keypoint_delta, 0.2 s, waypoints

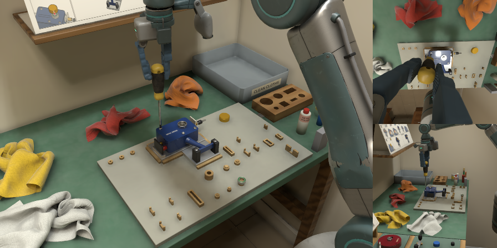R -59 440 800, 2 100 -2, 96 -2 28, 31. Base. Camera 695, 0 60 80, 100 0 0

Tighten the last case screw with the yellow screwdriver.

R503503494506500516490500481 B500500500
